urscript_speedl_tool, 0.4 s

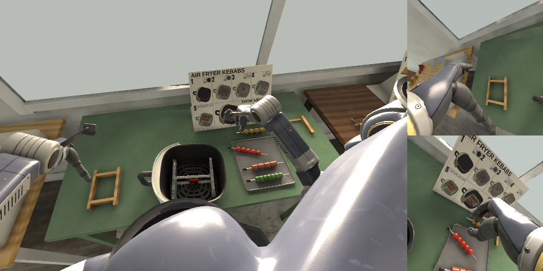R 155 593 498, -1 100 1, -9 -1 100, 20, tips 15 29 125, 24 64 125, 6 64 125, -10 40 66, -21 39 60. L -386 500 271, 0 100 0, 69 0 -73, 96, tips 17 30 115, 23 -122 116, 4 -123 122, -14 -122 116, -34 -117 93. Base. Camera 1573, 0 80 60, 100 0 0

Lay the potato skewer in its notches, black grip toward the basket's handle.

speedl(in_tool([-0.205, 0.154, 0.125, 0.01, -0.01, -0.08]), a=5) # right
rq_move(200) # right
set_thumb([0.000, 0.000, 0.000]) # right
set_index([0.000, 0.000, 0.000]) # right
set_middle([0.000, 0.000, 0.000]) # right
set_ring([0.000, 0.000, 0.000]) # right
set_little([0.000, 0.000, 0.000]) # right
speedl(in_tool([0.000, 0.000, 0.000, 0.00, 0.00, 0.00]), a=5) # left
rq_move(0) # left
set_thumb([0.000, 0.000, 0.000]) # left
set_index([0.000, 0.000, 0.000]) # left
set_middle([0.000, 0.000, 0.000]) # left
set_ring([0.000, 0.000, 0.000]) # left
set_little([0.000, 0.000, 0.000]) # left
set_base([0.000, 0.000, 0.000])
